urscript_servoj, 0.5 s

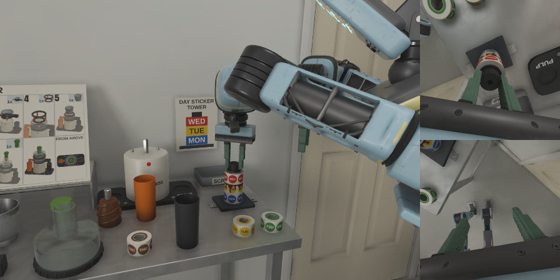R joints 145 51 -94 135 -70 89 -100, 354 -190 182, -1 1 -100, 5 -100 -1, 76. L joints 142 -3 -112 71 118 -76 163, 531 -60 130, 0 0 -100, 99 11 0, 30. Torso joints 342. Base. Camera 222 741 434, 42 -87 -26, -90 -44 1
servoj([2.5225, 0.8928, -1.6472, 2.3510, -1.2190, 1.5586, -1.7393]) # right
rq_move(79) # right
servoj([2.4803, -0.0542, -1.9601, 1.2475, 2.0547, -1.3300, 2.8498]) # left
rq_move(185) # left
set_torso([0.342])
set_base([0.000, 0.000, 0.0000])

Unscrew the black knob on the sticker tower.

servoj([2.5253, 0.8931, -1.6451, 2.3502, -1.2157, 1.5608, -1.7398]) # right
servoj([2.4363, -0.0362, -1.8841, 1.2536, 1.9650, -1.3807, 2.1614]) # left
rq_move(146) # left
set_torso([0.341])
